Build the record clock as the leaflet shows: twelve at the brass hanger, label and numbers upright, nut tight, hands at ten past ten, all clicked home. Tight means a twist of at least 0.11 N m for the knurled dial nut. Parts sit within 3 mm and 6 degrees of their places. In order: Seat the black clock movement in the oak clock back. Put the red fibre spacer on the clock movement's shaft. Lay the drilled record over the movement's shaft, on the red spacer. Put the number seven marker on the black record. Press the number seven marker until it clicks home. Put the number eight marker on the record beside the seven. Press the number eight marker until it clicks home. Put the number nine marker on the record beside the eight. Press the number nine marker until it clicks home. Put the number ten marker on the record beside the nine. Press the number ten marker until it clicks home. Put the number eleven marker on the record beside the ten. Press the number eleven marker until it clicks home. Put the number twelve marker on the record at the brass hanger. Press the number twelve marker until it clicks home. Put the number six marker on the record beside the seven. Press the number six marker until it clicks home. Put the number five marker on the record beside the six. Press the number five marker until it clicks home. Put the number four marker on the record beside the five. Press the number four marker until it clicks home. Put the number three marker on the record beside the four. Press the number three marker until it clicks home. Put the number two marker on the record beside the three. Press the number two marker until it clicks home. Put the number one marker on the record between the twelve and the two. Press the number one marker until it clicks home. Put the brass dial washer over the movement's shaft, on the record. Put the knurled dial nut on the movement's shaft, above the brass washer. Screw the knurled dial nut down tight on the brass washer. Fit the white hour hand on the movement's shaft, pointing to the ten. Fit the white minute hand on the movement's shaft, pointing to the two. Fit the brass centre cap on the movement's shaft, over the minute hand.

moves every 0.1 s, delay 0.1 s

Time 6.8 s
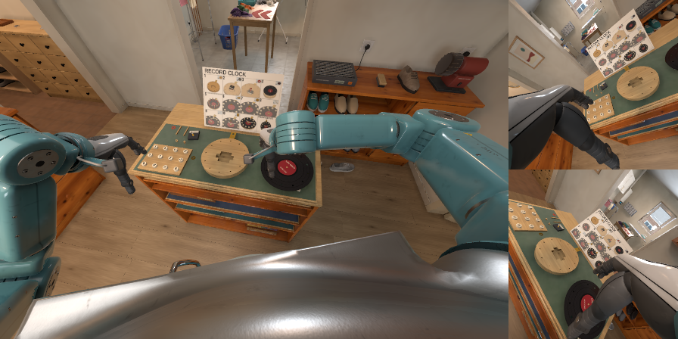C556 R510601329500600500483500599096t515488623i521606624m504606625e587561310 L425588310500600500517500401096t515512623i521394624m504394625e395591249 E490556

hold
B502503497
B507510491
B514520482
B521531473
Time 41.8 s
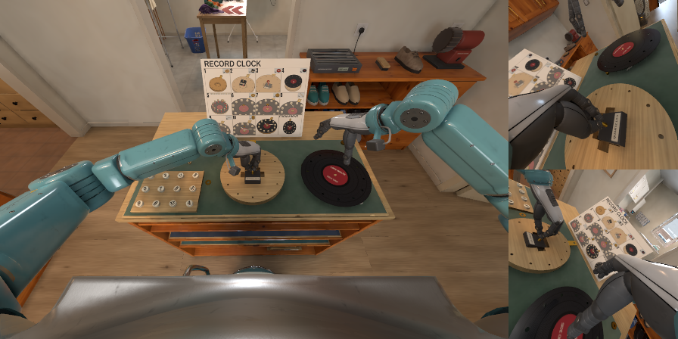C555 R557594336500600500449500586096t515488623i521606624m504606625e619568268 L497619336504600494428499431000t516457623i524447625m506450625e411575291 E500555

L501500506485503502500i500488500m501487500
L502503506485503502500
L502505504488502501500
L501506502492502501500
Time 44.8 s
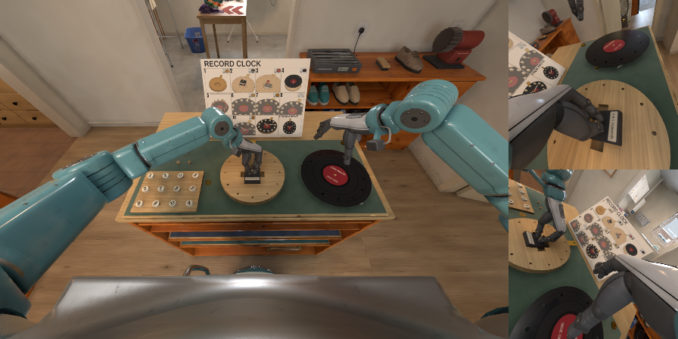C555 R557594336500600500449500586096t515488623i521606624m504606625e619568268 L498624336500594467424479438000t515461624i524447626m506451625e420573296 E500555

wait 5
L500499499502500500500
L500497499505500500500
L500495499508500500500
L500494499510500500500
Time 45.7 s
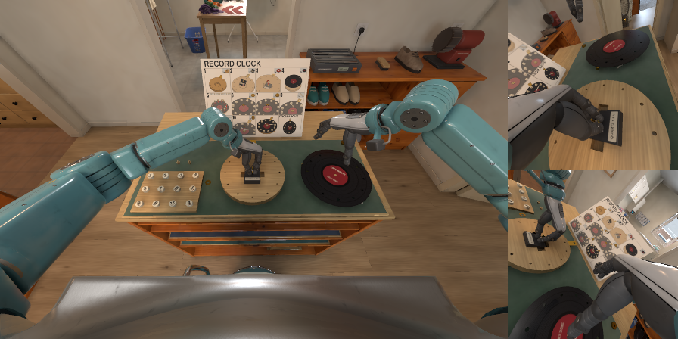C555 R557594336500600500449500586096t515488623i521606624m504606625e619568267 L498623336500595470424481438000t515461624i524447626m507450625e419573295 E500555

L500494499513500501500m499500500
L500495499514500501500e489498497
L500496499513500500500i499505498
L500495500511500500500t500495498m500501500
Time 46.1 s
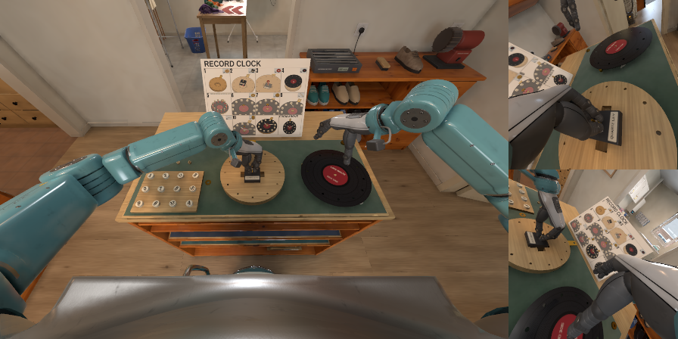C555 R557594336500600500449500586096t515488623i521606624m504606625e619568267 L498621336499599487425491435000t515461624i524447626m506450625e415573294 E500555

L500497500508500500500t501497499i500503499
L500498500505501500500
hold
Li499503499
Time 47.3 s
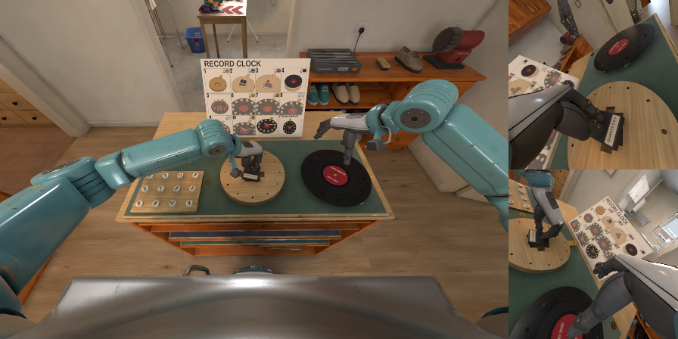C555 R557594336500600500449500586096t515488623i521606624m504606625e619568267 L497620337499600500425500434000t515461624i524448626m506450625e412574292 E500555

L501498500503492500500
L501498500503491500500
L501499500503490500500
L500499499503492501500
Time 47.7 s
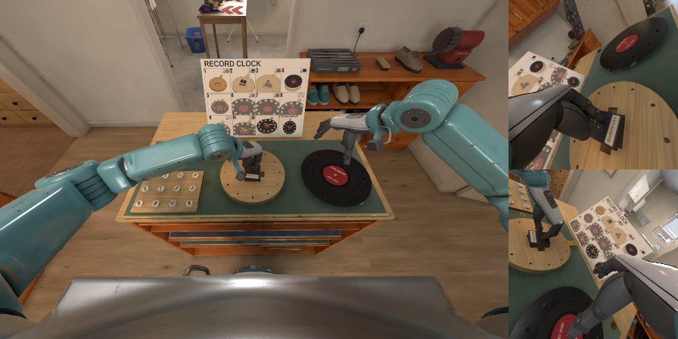C555 R557594336500600500449500586096t515488623i521606624m504606625e619568267 L498619337499600504432502426000t515461624i524448626m506450625e413576291 E500555

L501499499502494501500
L501500500
L500503500500499500500
L499504500
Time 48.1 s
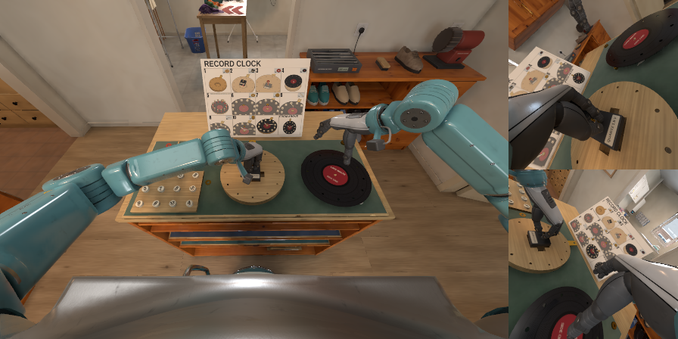C555 R557594336500600500449500586096t515488623i521606624m504606625e619568267 L498619337498600506439504421000t515461624i524448626m506450625e414577291 E500555

L500503500
L501502499
L502501498
L501502498
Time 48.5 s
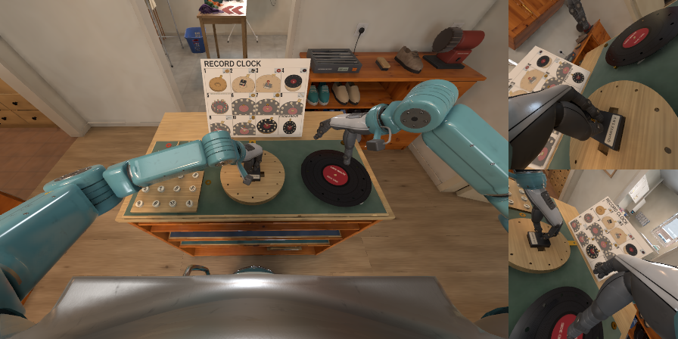C555 R557594336500600500449500586096t515488623i521606624m504606625e619568267 L498620337498600506439504421000t515461624i524448626m506450625e415578290 E500555

L501502499
L500504500500500499500
L499505501499500498500
L499506501498500498500
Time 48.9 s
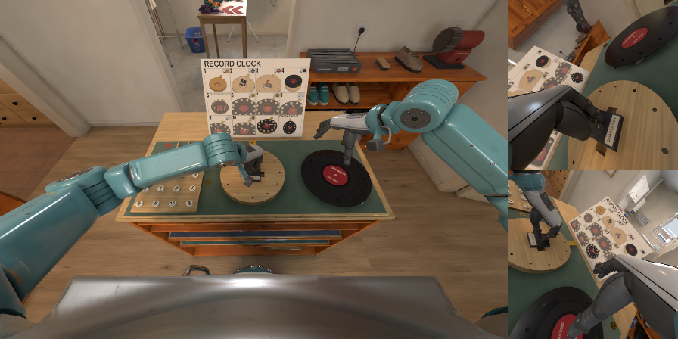C555 R557594336500600500449500586096t515488623i521606624m504606625e619568267 L498621336499600507439504421000t515461624i524448625m506450625e415579290 E500555

L499505501497500498500
L498505502497500497500
L498505502497500497500
L498505501498500497500
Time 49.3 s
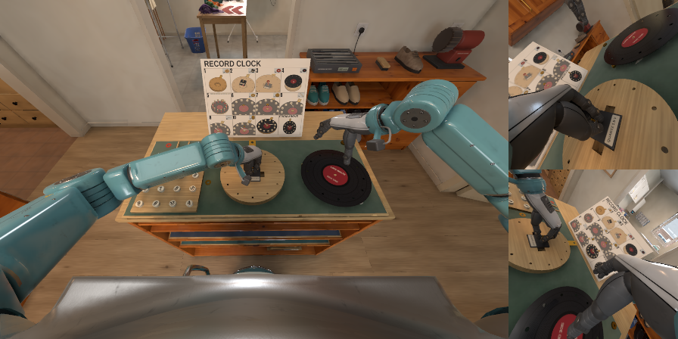C555 R557594336500600500449500586096t515488623i521606624m504606625e619568267 L498624337502600503440503420000t515461624i524448625m506450625e414579289 E500555

L500503501499500498500
hold
hold
L500500500
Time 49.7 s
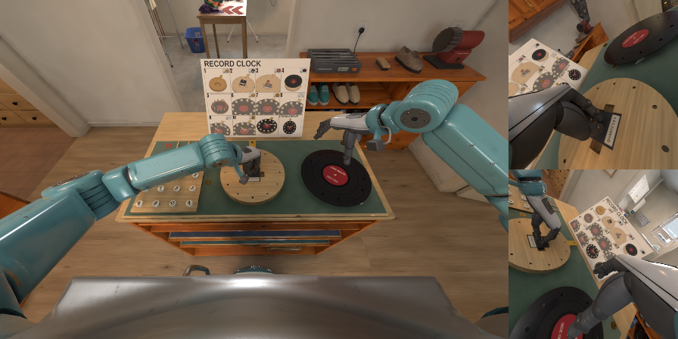C555 R557594336500600500449500586096t515488623i521606624m504606625e619568267 L498625337505600501440503420000t515461624i524448625m506450625e413580288 E500555

Lm500501499
Lt500499500i499500500m500498500
L500501500t500504500i500494500m500492500
Lt500508500i501490500m500487500
L500499500t500509501i501490500m500488501
L500492500t500508501i500493500
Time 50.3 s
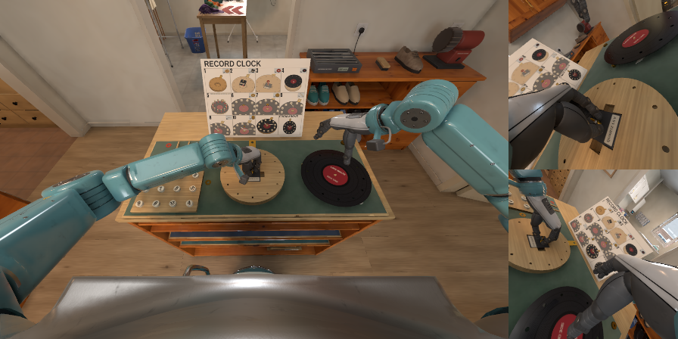C555 R557594336500600500449500586096t515488623i521606624m504606625e619568268 L498625337505600501440504420009t515465624i525441625m506441625e413580288 E500555

L499484500t500505500i499497500
L496477501500498500500t500501500
L491475504500495500500
L477480511499487501500t500499500e489489502
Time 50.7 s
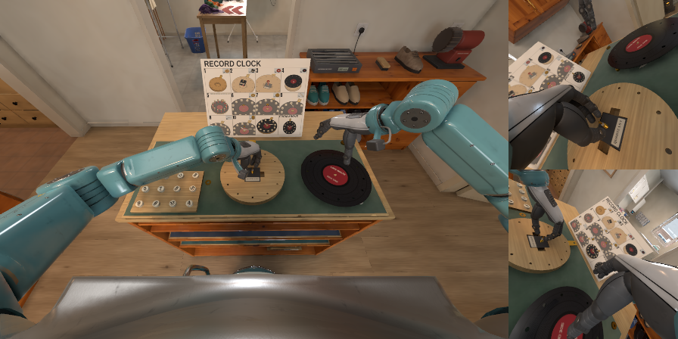C555 R557594336500600500449500586096t515488623i521606624m504606625e619568267 L497618337505600501441504419019t515471624i524436625m506436626e412578289 E500555

L462488517499479501500e483491497
L452495521499474501500
L449499522500473501500
L448500522500472501500
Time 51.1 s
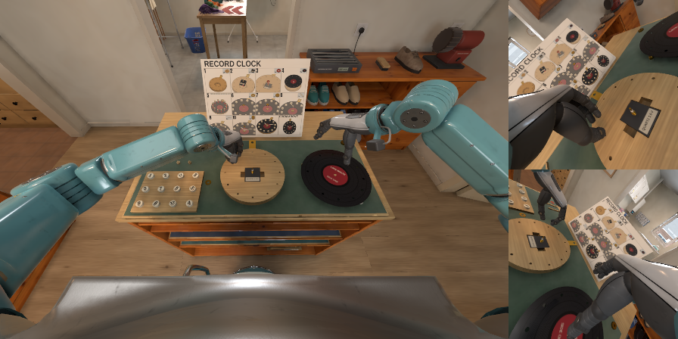C555 R557594336500600500449500586096t515488623i521606624m504606625e619568267 L480614345504600501469502405019t515470624i524436625m506436626e406575288 E500555

L448501522499472501500
L448501523499472501500
L448500523500472501500e492495498
L448500523500472501500e494494500
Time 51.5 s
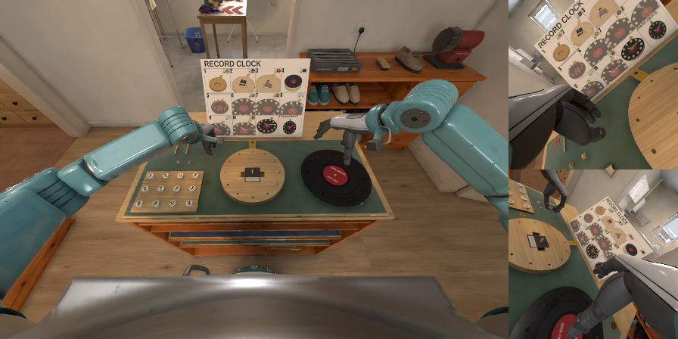C555 R557594336500600500449500586096t515488623i521606624m504606625e619568267 L458614354503600501509501400019t515470624i524436625m506436626e401574285 E500555

L449500523500472501500e497495501
L449501523500472501500e501496503
L448501523500472501500e503495505
L448501523499472501500
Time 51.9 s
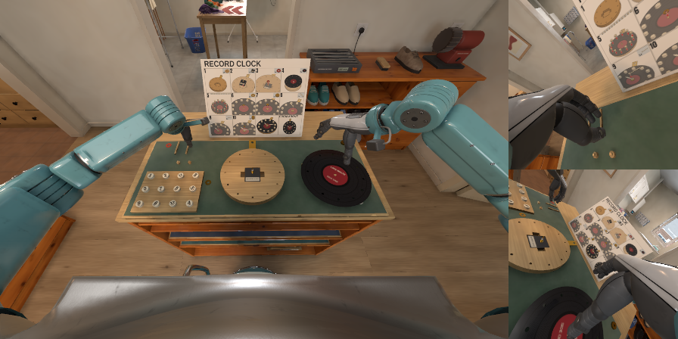C555 R557594336500600500449500586096t515488623i521606624m504606625e619568268 L436614364501600501549500413019t515470624i524436625m506436626e399572285 E500555

L449500523499472501500
L453500521500474501500
L457500519500476502500
L467500514500482501500
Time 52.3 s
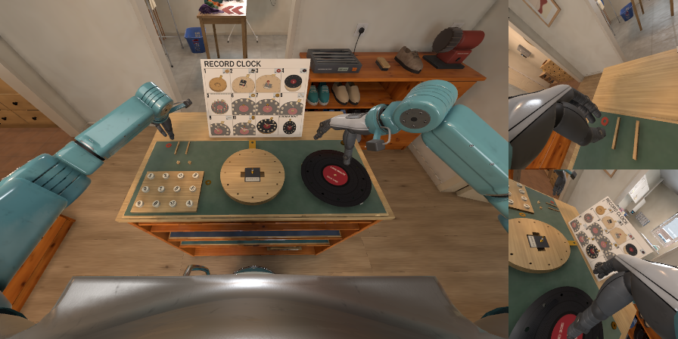C555 R557594336500600500449500586096t515488623i521606624m504606625e619568267 L415614373501600500579500438019t515470624i524436625m506436626e403569289 E500555

L478500510500488501500
L489500505
hold
hold
